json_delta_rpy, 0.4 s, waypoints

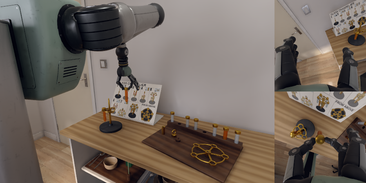R 616 -86 1090, 18 1 -98, 23 -97 3, 22, tips 0 -21 145, 23 78 145, 0 19 146, -23 78 145. L 424 412 1217, 89 -24 -38, -40 -81 -43, 126, tips 0 76 145, 23 -74 147, 0 -74 147, -23 -74 147. Base. Camera -352 -468 1345, 92 29 -26, 29 -96 -3

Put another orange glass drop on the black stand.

{"right": {"position": {"x": 4.3, "y": 107.7, "z": -43.9}, "rotation": {"roll": 0.4, "pitch": -0.1, "yaw": 15.7}, "grip": 0.06, "thumb": {"thumb_x": 0.0, "thumb_y": 9.7, "thumb_z": -3.0}, "index": {"index_x": 0.0, "index_y": -0.2, "index_z": 0.1}, "middle": {"middle_x": 0.0, "middle_y": -13.8, "middle_z": -4.8}, "ring": {"ring_x": 0.0, "ring_y": -0.2, "ring_z": 0.1}}, "base": {"forward": 0.1, "left": -0.1, "turn_left": 0.0}}
